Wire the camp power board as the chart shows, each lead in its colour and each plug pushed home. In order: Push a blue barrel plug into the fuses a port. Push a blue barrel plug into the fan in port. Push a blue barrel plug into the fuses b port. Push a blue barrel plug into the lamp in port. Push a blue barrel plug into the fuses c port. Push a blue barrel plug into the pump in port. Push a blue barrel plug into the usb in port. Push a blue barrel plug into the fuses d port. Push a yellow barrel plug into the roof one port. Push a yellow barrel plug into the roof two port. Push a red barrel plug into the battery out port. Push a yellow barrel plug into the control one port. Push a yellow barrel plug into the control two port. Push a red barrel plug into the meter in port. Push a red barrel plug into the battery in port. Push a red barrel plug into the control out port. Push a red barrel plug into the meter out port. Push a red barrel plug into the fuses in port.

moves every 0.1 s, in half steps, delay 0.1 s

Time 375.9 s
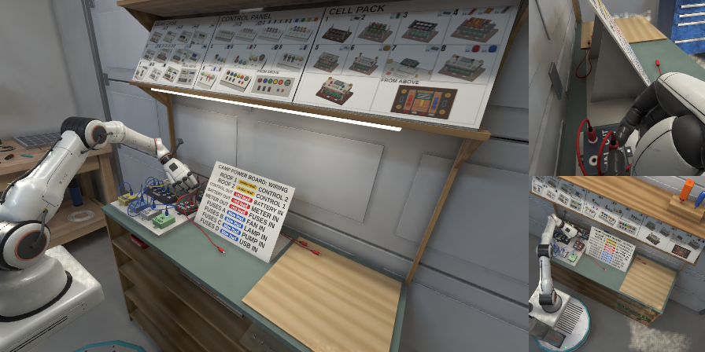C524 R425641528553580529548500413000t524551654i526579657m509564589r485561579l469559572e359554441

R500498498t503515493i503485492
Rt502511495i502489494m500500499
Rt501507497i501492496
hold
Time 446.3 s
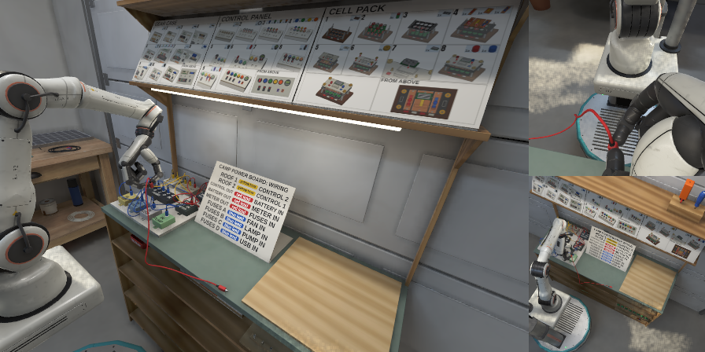C524 R401603452547587484437520425000t525552654i527580657m509564589r485561579l468559572e358520395

R508530599489476497500
R511528598491476496500
R511526596494478493500
R511528594496478493500
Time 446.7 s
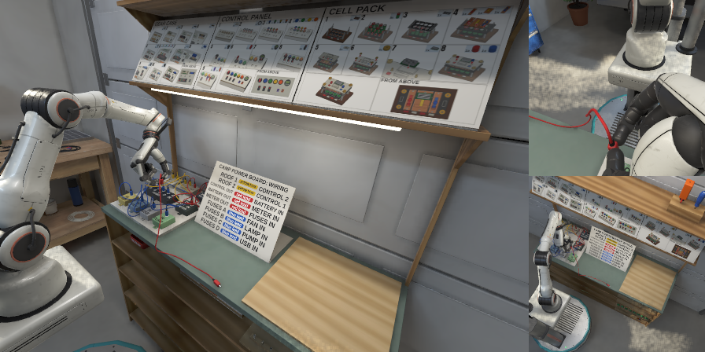C524 R402610474551584483452511413000t525552654i527580657m509564589r485561579l468559572e360532418

R512534590498478492500
R511540586498480492500
R511554578494482493500
R508568568492482494500
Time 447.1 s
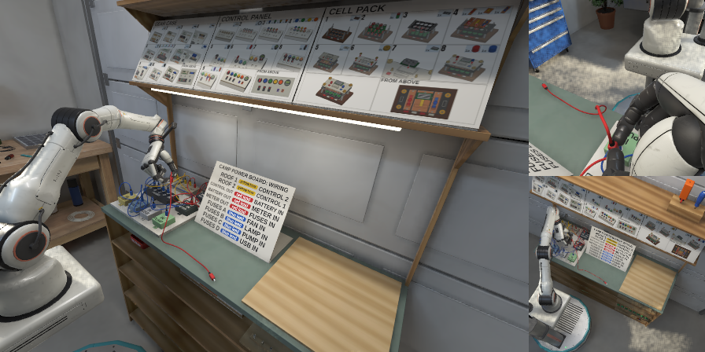C524 R404618495557581486465509407000t525552654i527580657m509564589r485561579l468559572e360547436

R508580550492486494500
R506582532493490496500
R504572516494494499500
R501556506496498501500
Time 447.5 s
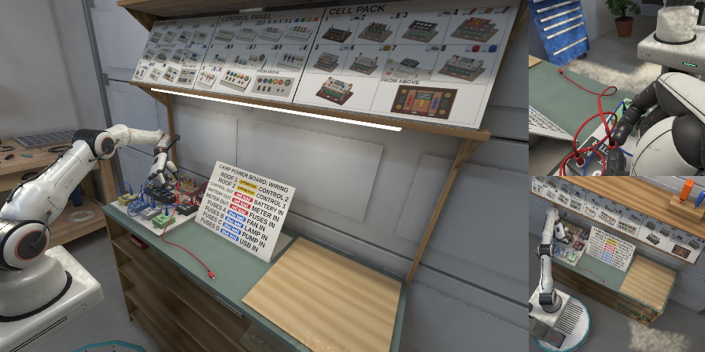C524 R405635506561578485474502403000t525552654i527580657m509564589r485561579l468559572e359566448

R500528502
R502506500502498500500
hold
Rt502510496i501490495
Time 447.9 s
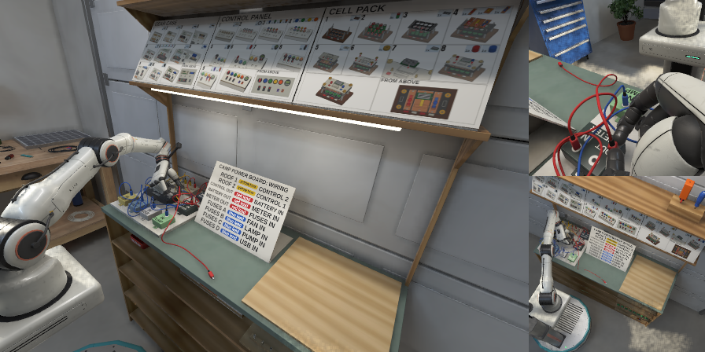C524 R405643507561578484475499403000t525552654i527580657m509564589r485561579l468559572e359572451

Rt502506498i500494497r500500499
hold
R501498496
R502498493t501506497
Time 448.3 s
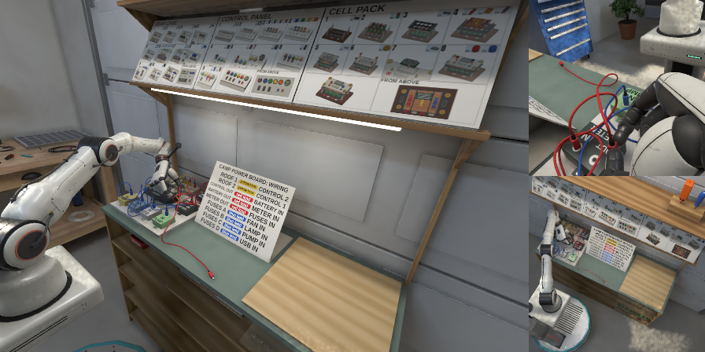C524 R405643507561578484475500403000t526552654i526580657m509564589r485561579l468559572e359572451

hold
hold
hold
R519500493498502492500
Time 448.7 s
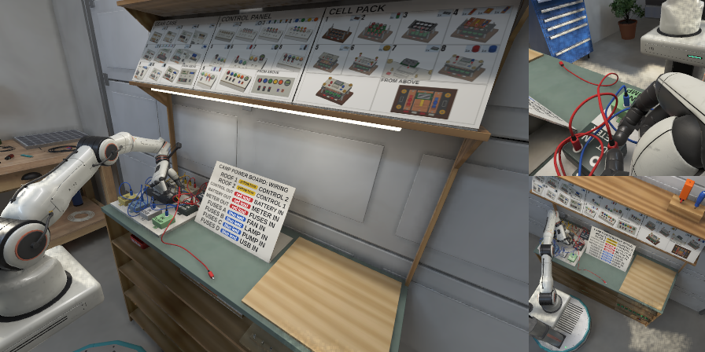C524 R406643507561578484475500403000t526551654i526580657m509564588r485561579l468559572e359571450

R536504489496502484500
R542514488496502483500t500507497
R535518490496502483500t500509496i501492496
R521518493496500484500t501510495i502491495
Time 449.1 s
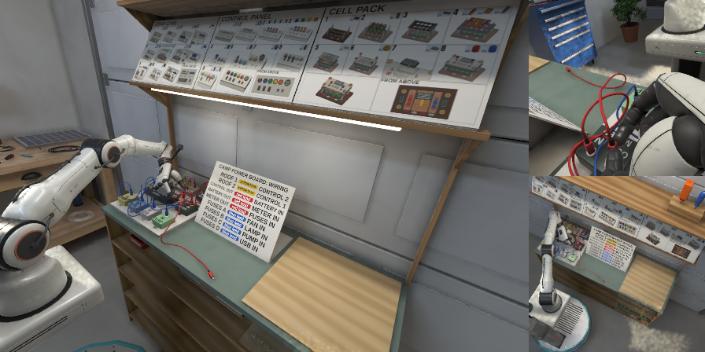C524 R412644505567572481474500403000t526551654i526580657m509564589r485561579l468559572e361574451

R507518496498498490500t501512495i502489494
R492510500499498496500t502513494i503488493
R483502504500498498500t501509496i501491496
R478502510t501510495i501491495
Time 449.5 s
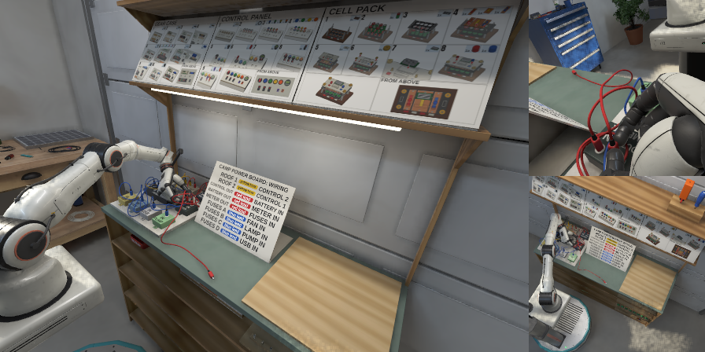C524 R415647505573566480474500403000t526552654i526580656m509564589r485561579l468559572e361578453

R476500510t501512495i501489495
R475502508t502513494i503488493
R479502507t502515493i503486492
hold
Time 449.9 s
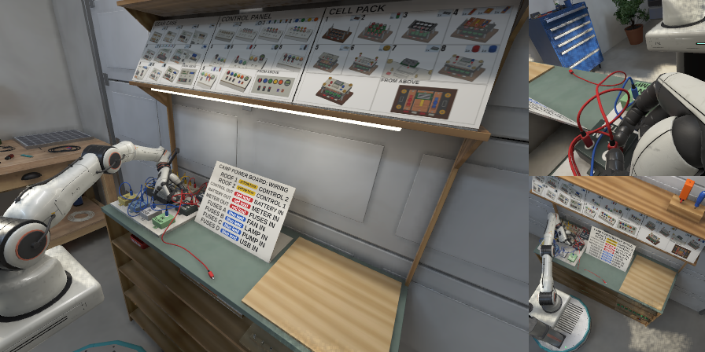C524 R410647507573566481475499403000t526552654i526580657m509564588r486561579l469559571e358581454

R496502499i502485492
hold
hold
hold
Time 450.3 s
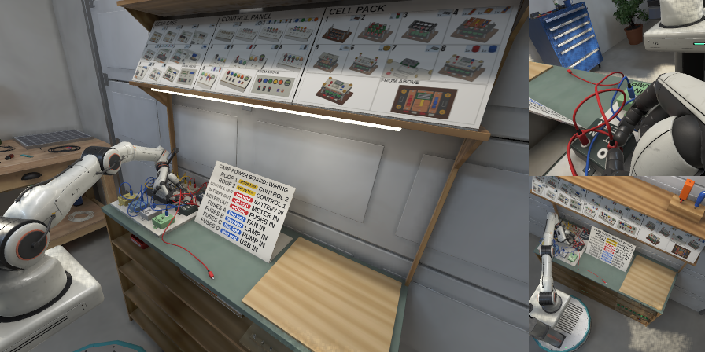C524 R408647508573566481475500403000t526552654i526580656m509564589r486561579l469559571e358582454

R508490492500500502500t502516492
R517482486503502503500
R529484483503502505500
R531496482501502506500t502514493i503486493
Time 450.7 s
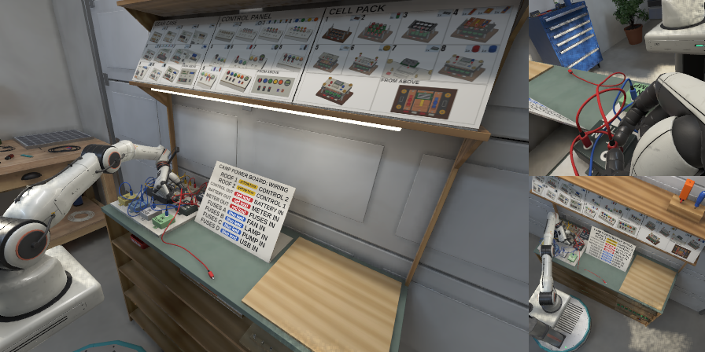C524 R410646507571567481474500403000t526552654i526580657m509564588r485561579l469559571e359579453

R521506487501500504500t501510496i502490496
R508512492500498502500t501507497i501493497
R503512495t500508497i500492496
R501512498500500502500t501508497i501493497
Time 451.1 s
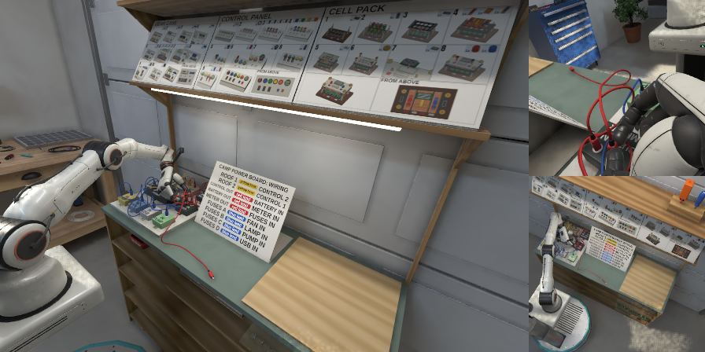C524 R414647505569570481474500403000t525552654i527579657m509564589r485561579l469559571e361576452

R501516496t501509496i502491496
R503516495t501511495i502490495
R503514495t501513494i502489494
Rt500514494i501487494
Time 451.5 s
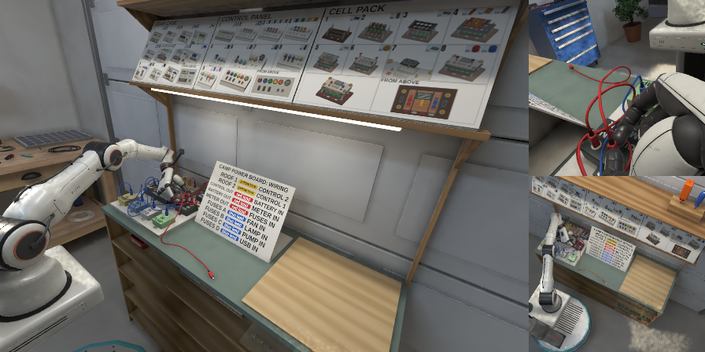C524 R414649505569570482474500403000t526551654i527579656m509564589r485561579l469559571e361577452

Rt500516493i502485492
Ri503484492
hold
hold
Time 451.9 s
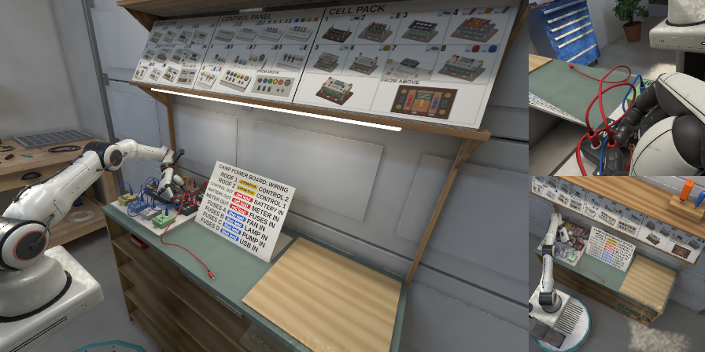C524 R414649505569570482475500403000t527552654i526579656m509564588r485561579l469559571e361577452

R503502495
R501496496
R501492496
R499488496
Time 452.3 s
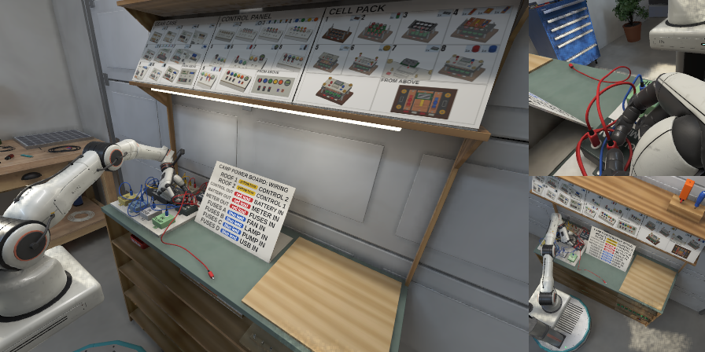C524 R414649505568571482474500403000t526552654i529579657m509564589r485561579l469559571e361577452

R499494494
R499506494
R501512496
R501514496
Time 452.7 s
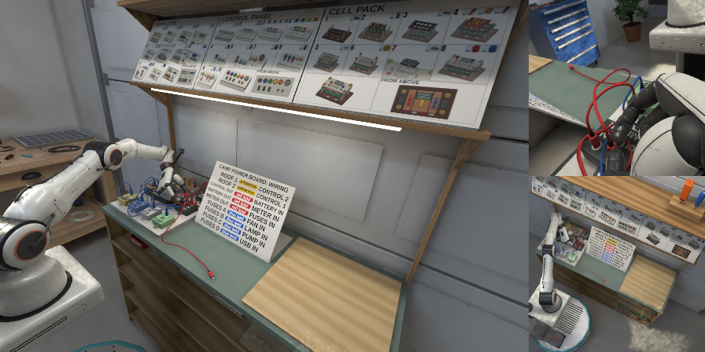C524 R414648505569570482474500403000t525552654i529579657m509564589r485561579l469559571e361576452

R502514493
hold
hold
R501496496500502502500
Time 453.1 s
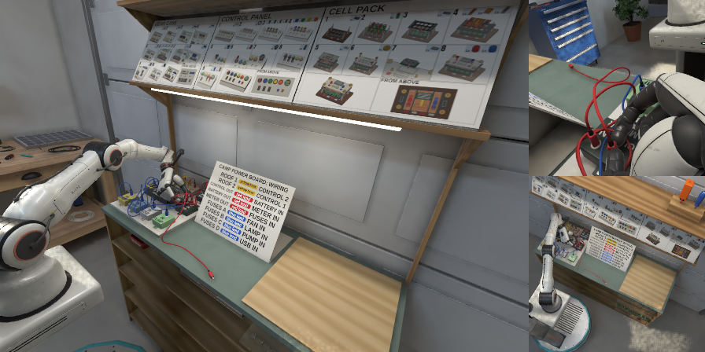C524 R414649505569570482475500403000t525552654i529578657m509564589r485561579l469559571e361577452

R497480497503502505500
R484466500504502509500
R466460502503500512500
R462476505503498512500
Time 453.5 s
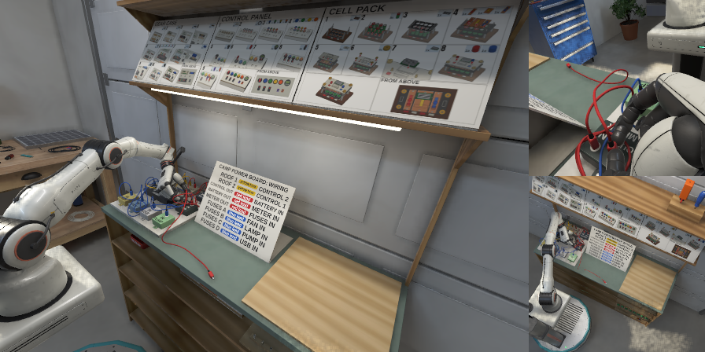C524 R413646505566573482473501404000t524552654i529579657m509564589r485561579l469559571e361574451

R470490503500498508500
R482496500499498504500
Rt503514493i501486491
R501498496t502510496i499490494
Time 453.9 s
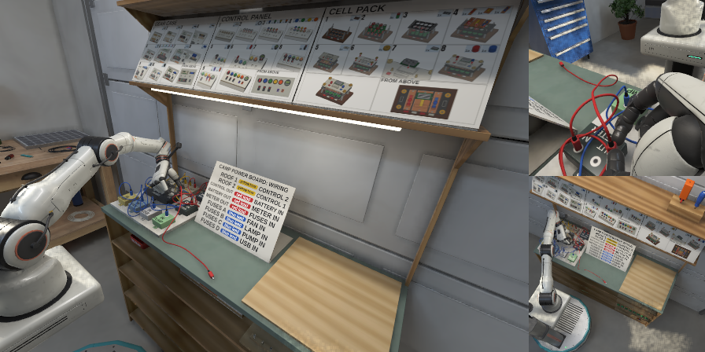C524 R406643507561578484475500403000t524552654i529579657m509564589r485561579l469559571e359571450

Rt502507497i499493495
hold
hold
Ri501492496
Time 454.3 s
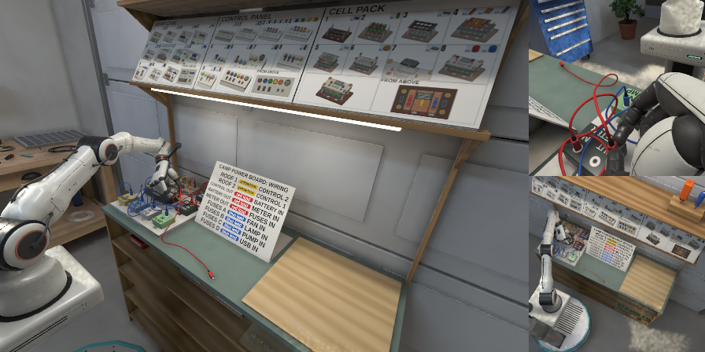C524 R406643507561578484475500403000t525552654i527579657m509564589r485561579l469559571e359571450

R511500495499502496500
R536506489499502488500
R546514487496502484500
R533522490494500485500t501508497i501491495
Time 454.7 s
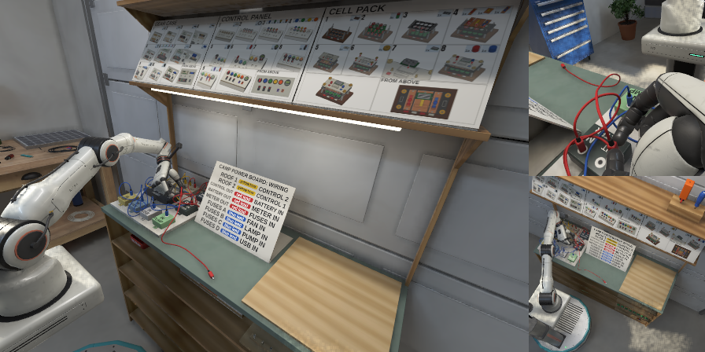C524 R409643506564575483474500403000t525552654i526579657m509564588r485561579l469559571e360572451

R516524496495498489500t501510496i501490494
R505520497t501511495i502488493
R503514497i502489494
R501514496t501508497i502492496
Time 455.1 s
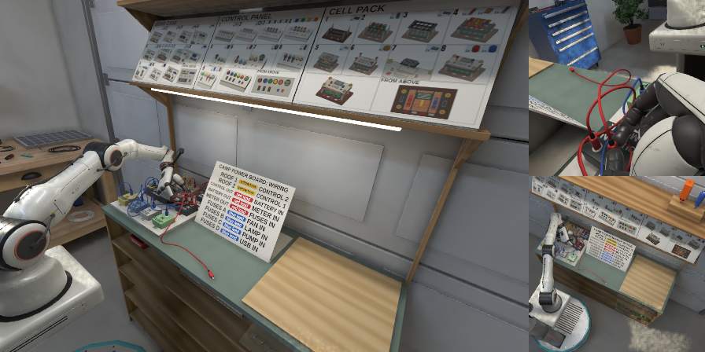C524 R414648505570569481474499403000t525551654i526579656m509564588r485561579l469559571e361577452

R501514496t500510496i502490495
Rt500511495i502489494
Rt500513494i502487493
Rt500515494i502486493
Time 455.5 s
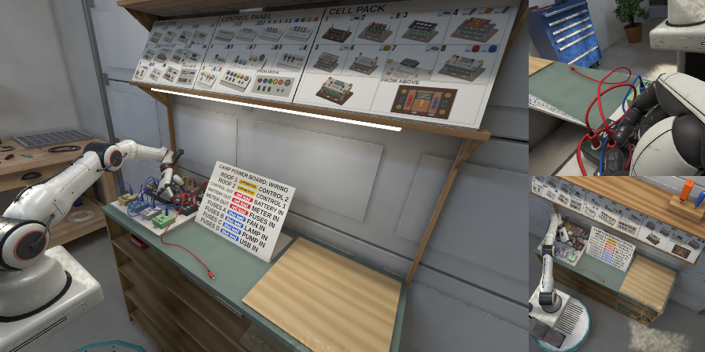C524 R414649505570569481475499403000t526551654i526579656m509564589r485561579l469559571e361577452

Rt500516493i503484492
R503512495
R503522495
R501528496
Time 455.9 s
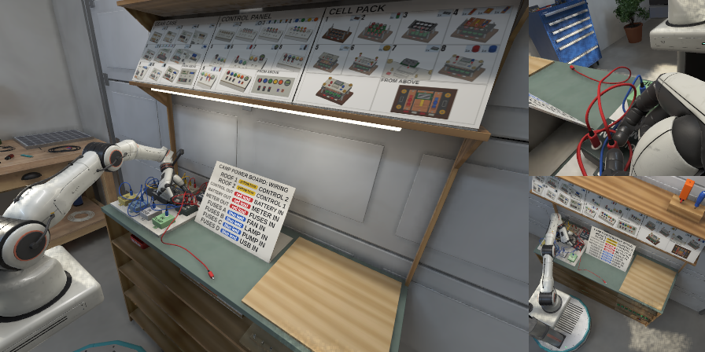C524 R414649505570569481475500403000t526551654i526579656m509564588r485561579l469559571e361577452

R501526496
R501522496
hold
R501518496
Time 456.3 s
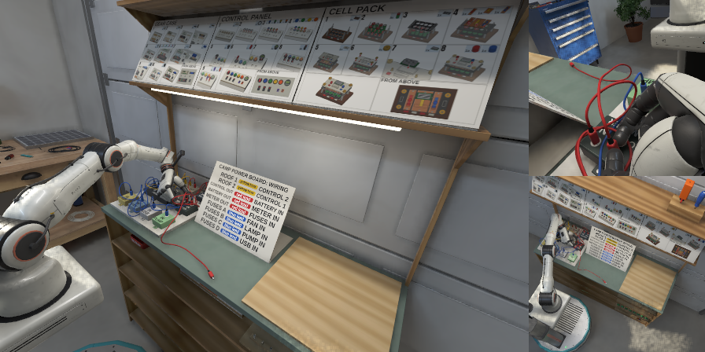C524 R415650505568571482475499403000t526552654i526579656m509564588r486561579l469559571e361578452

R501510496
R501506496
hold
R501506496
hold
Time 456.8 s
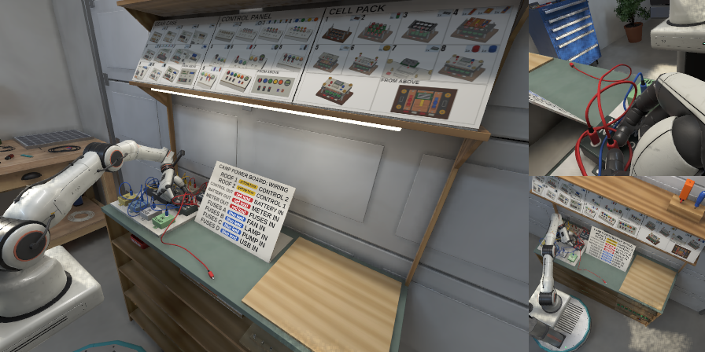C524 R415650505568571482475499403000t525552654i526579657m509564588r486561579l469559571e361578452

hold
R499504496t501515493i503486492m500500501r500500501l501500502
R499500496t500507496i501494496m500498507r500497504l500499502
Rt499497499i499505499m500498512r500498507l501497507
R497500497t499493501i499509500m500498514r500498508l501497511
Rt500492501i499509500r500499506l500498511
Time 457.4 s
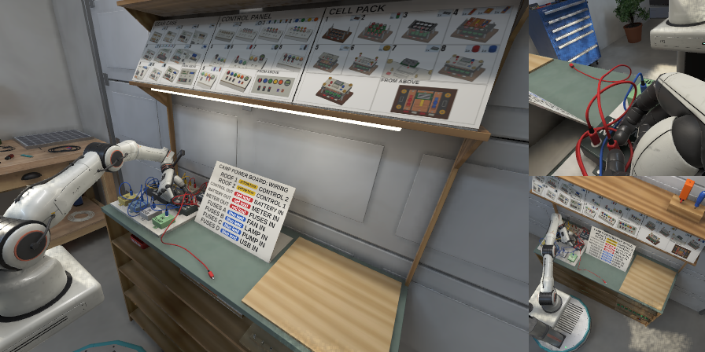C524 R415650505569570481475499403000t525550654i526582656m509562598r486559584l470557576e361578452

R491498498t500495501m500500503l500499508
R476484502501496498500t500499500i500501500m500501502r500500503l500500506
R462466505504494499500r500500503l500500504
R460438506513500509500r500500503
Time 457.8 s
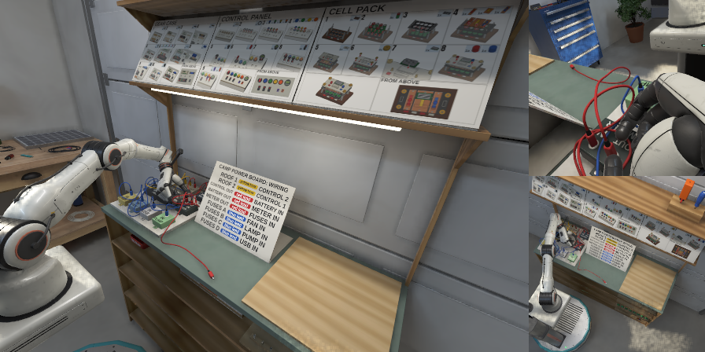C524 R412648506569570483477500403010t524544655i525589656m509562605r486558591l470555586e360576452

R474418502522506521500r500499502l500500499
R491418496529514536500l500500498
R502432493532518546500
R510442491533520552500l500500498
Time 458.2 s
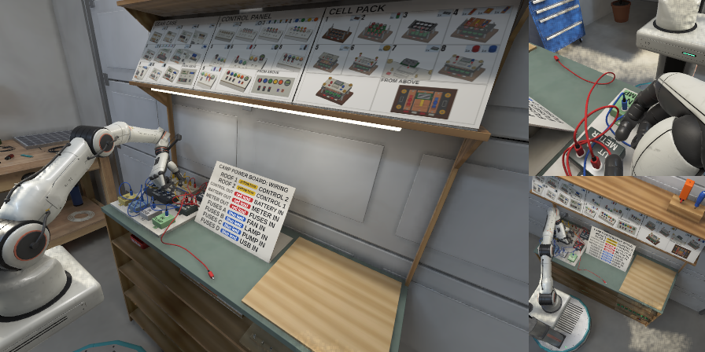C524 R406633507554584493470511405009t524545655i525589656m509562605r486557594l470555586e360561445

R513450487533522552500
R518456481533522550500
R521462476533522550500
R526466471533524550500
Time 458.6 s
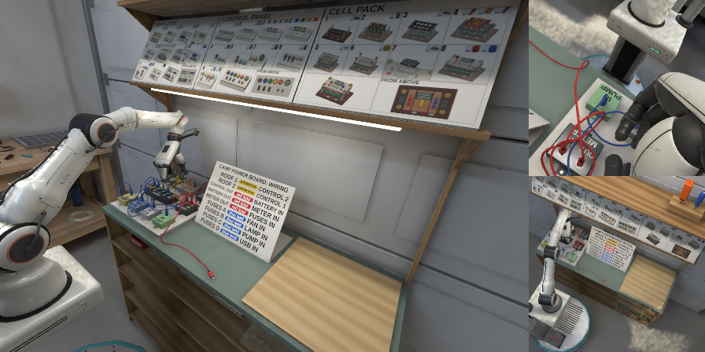C524 R407623505520598510451519415009t524545655i525589656m509562605r486557594l469555585e371549434

R529474466532526548500
R532482463532528548500
R534490461532532548500
R534496461532534546500
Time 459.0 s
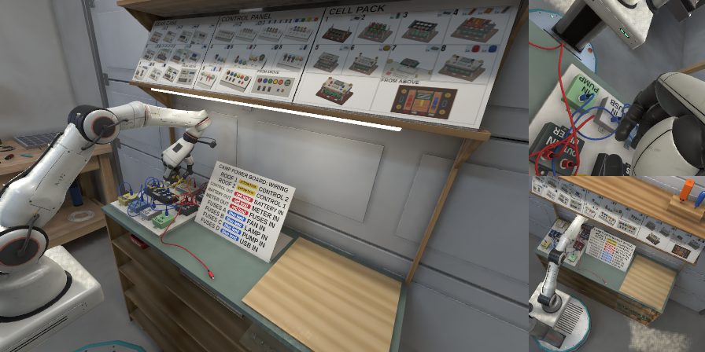C524 R412618500490594532429516432009t524545655i525589656m509562605r486557594l469555585e381540421

R534502461531536544500
R532504461530536540500
R529504460530538538500
R526504463529542536500
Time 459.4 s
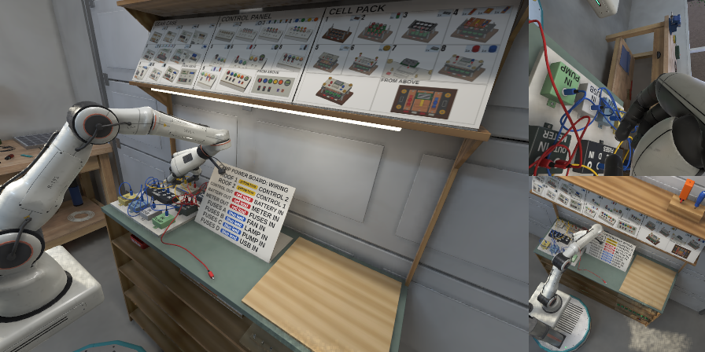C524 R418618494474578558410503456009t524545655i525589656m509562605r486557594l469555585e389536408

R524506463529544534500
R522506464526542533500
R519504467524544529500
R519506467523546525500
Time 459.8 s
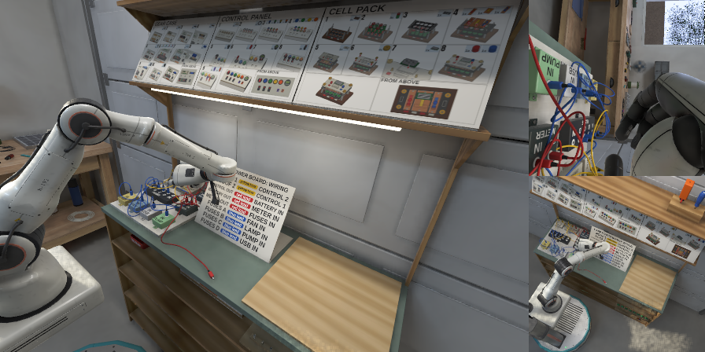C524 R424618487480557580402484487009t524545655i525589656m509562605r486557594l469555584e393533397

R517506467522546523500
R517506467521548520500
R517504469519550518500
R515502470516550515500
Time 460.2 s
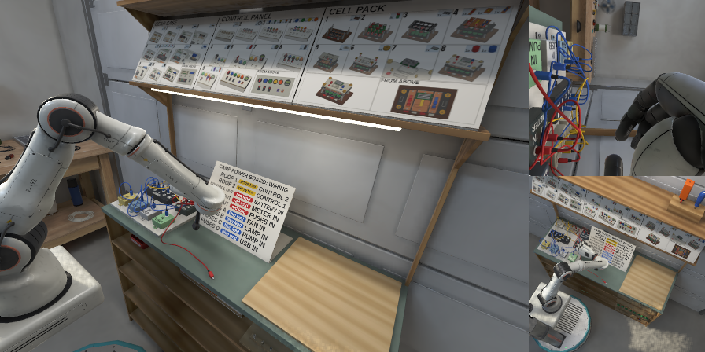C524 R430619481504542591408466519009t524545655i525589656m509562605r486557594l469555584e391529388

R515502470513550511500
R514502472512548507500
R512502474509542504500
R508502484504526501500
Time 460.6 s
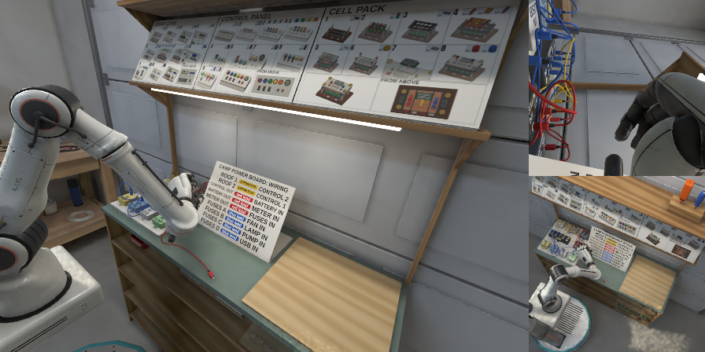C524 R435619475534534588423456547009t524545655i525589656m509562605r486557594l469555584e386525382

R502500493500508500500
hold
hold
hold
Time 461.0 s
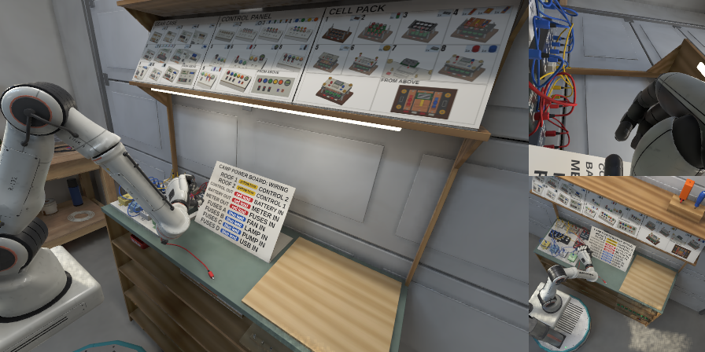C524 R437619473540534585427455552009t524545655i525589656m509562605r486557594l469555584e383524381

hold
R498498500
R496500501
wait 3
R507498488502518500500
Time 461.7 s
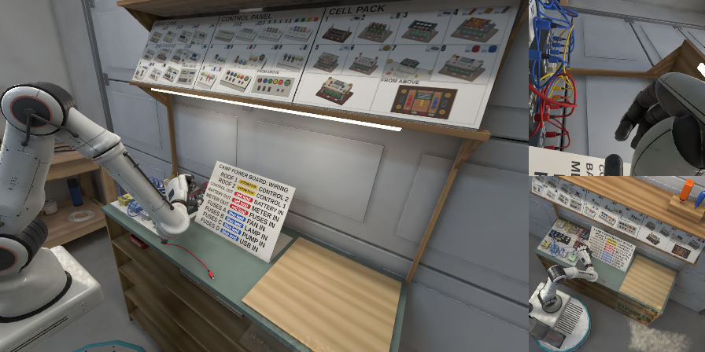C524 R436619474540534585427455552009t524545655i525589656m509562605r486557594l469555584e383523381

R515500478504536499500
R522502474501544498500
R532506480499546496500
R545508491498544492500
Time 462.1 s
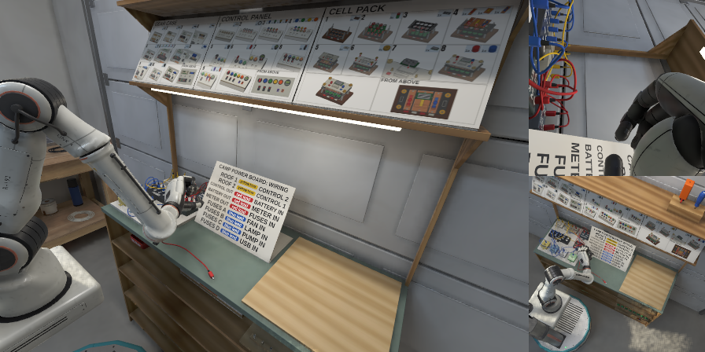C524 R441619470557532575440454565009t524545655i525589656m509562605r486557594l469555584e377521380

R556508501496540491500
R558508500494538491500
R554508495492538492500
R551510488490538494500
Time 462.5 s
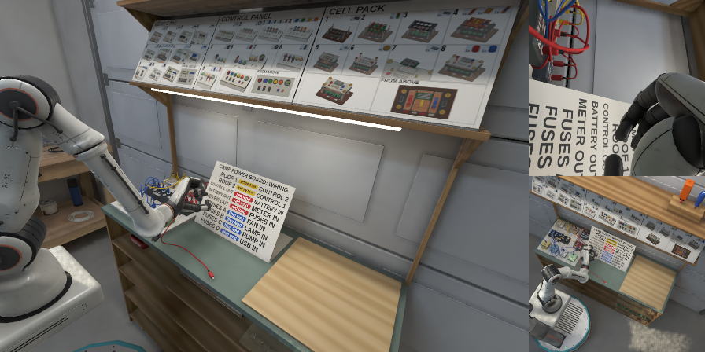C524 R453621468579530553460459582009t524545655i525589656m509562605r486557594l469555584e374521382

R543510483488538495500
R538510476489536497500
R532510470487536499500
R526510465488536501500
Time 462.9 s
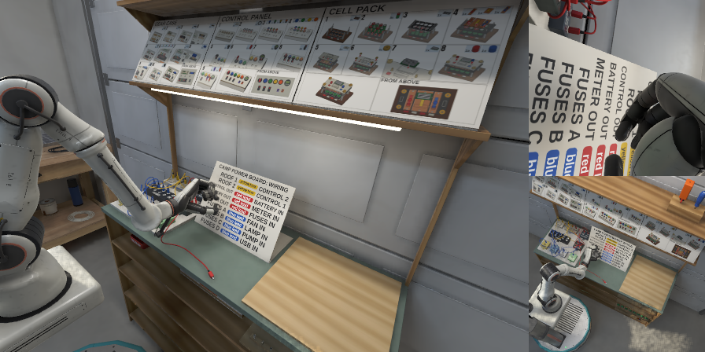C524 R464624463591530527484467593009t524545655i525589656m509562605r486557594l469555584e372521385

R521508460487534505500
R515510453487534507500
R511508450488534509500
R505510445488534511500
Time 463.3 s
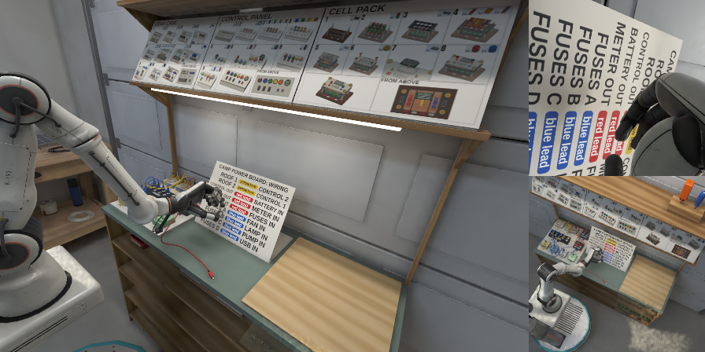C524 R470627453594535500509476597009t524545655i525589656m509562605r486557594l469555584e368519385

R503508444491532513500
R498508441493532514500
R493508438496532517500
R489506437496532519500
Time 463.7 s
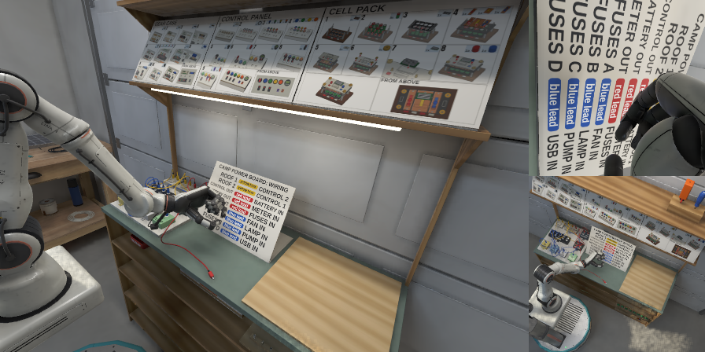C524 R470630439587542475534484593009t524545655i525589656m509562605r486557594l469555584e363518382

R487506437499530521500
R484506436503530522500
R482506434506530523500
R482506436508530523500
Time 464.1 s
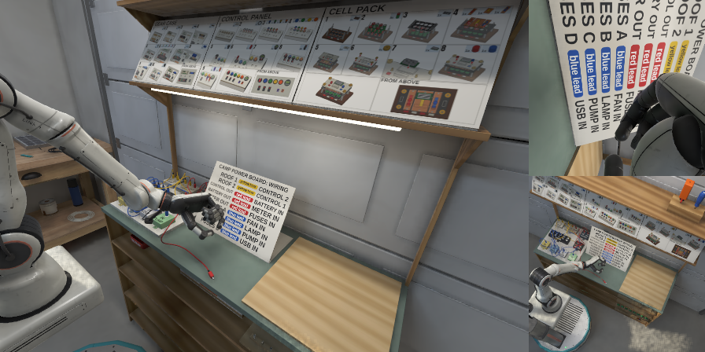C524 R467632424572555457556492583009t524545655i525589656m509562605r486557594l469555584e357517376

R482506436510530524500
R487506439514530523500
R493504446517528520500
R502504458516524517500
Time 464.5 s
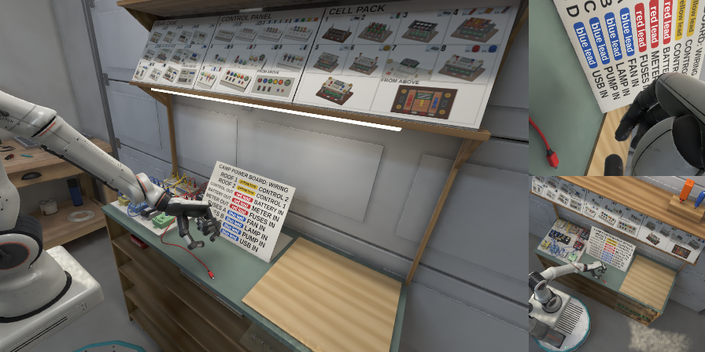C524 R462635410550570449573497568009t524545655i525589656m509562605r486557594l469555584e351516370

R509502469513520513500
R508500484506512509500
hold
hold
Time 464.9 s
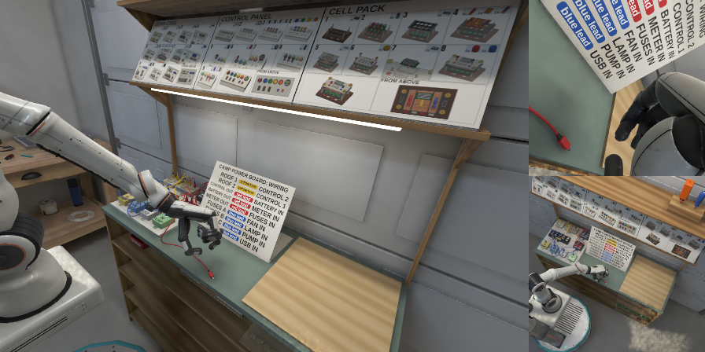C524 R463636403536579451582499557009t524545655i525589656m509562605r486557594l469555584e349516369

hold
R502512500495504497500
R504526499488506495500
R508536500484504492500
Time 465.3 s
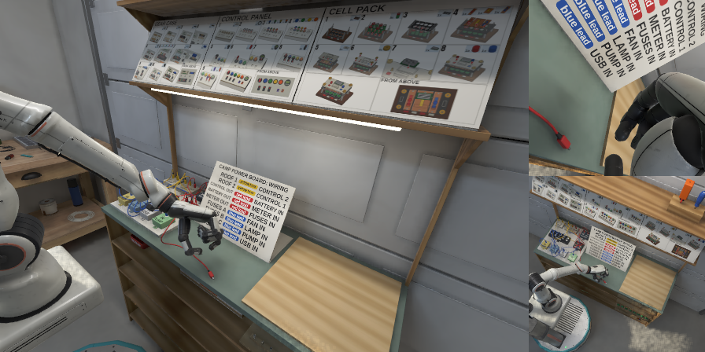C524 R463637403535578449583499556009t524545655i525589656m509562605r486557594l469555584e351516370

R508540500483502488500
R508542500482502486500
R506544501482500484500
R506544499484496483500
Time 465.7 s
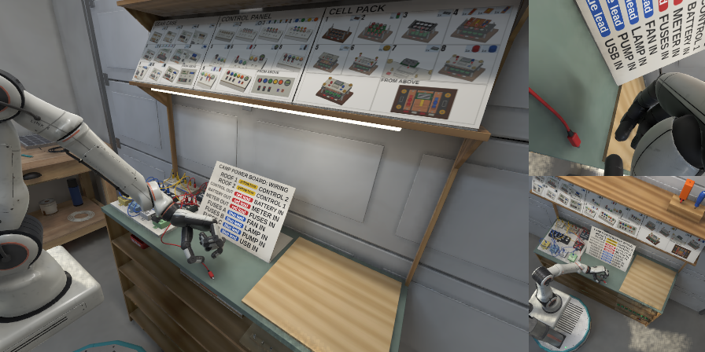C524 R465646403539568439584500554009t524545655i525589656m509562605r486557594l469555584e363518380

R504544499486494485500
R502546500489494488500
R500546500490494494500
R500540498494496499500
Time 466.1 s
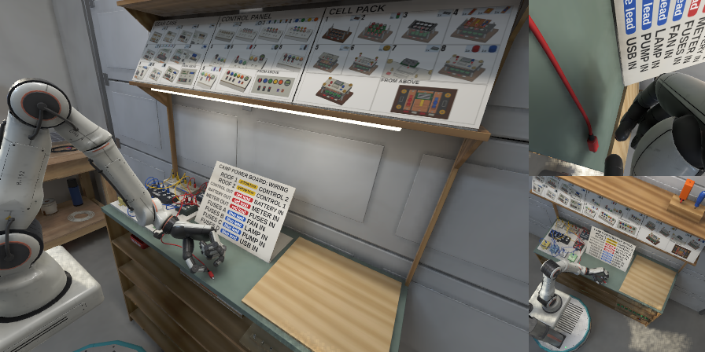C524 R466655402548557433583496556009t524545655i525589656m509562605r486557594l469555584e375523393

R500530498497500503500
R500514498499500502500
hold
hold
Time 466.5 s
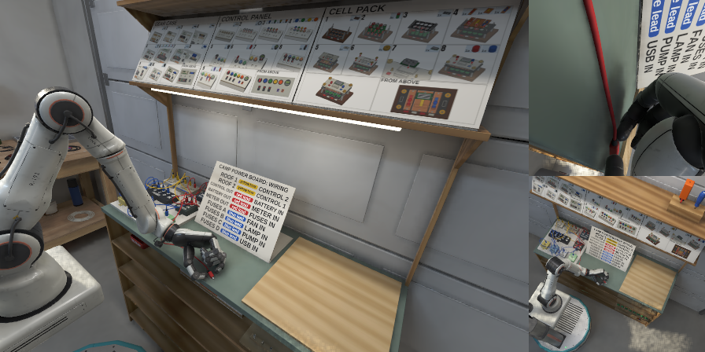C524 R466661402549554432582499557009t523545654i525589656m509562605r486557594l469555584e381527398

R500500498t501502500i500498500
Rt501505500i500496500
Ri500495500
Ri500495500
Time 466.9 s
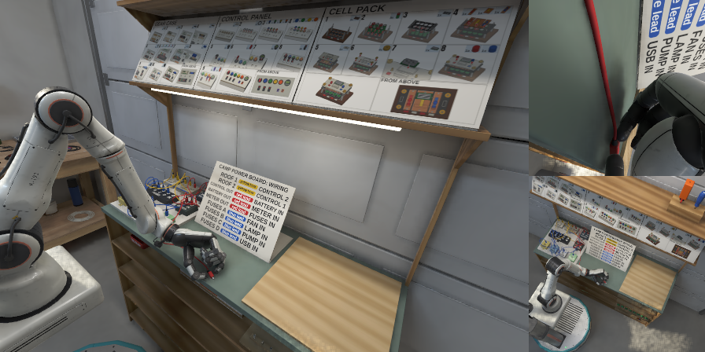C524 R466661402549555432582499558007t524546654i525587656m509562605r486557594l469555584e381527398

Rt501503500i501495500
Ri501495500
Rt501503500i501495500
Rt500499500i500499500
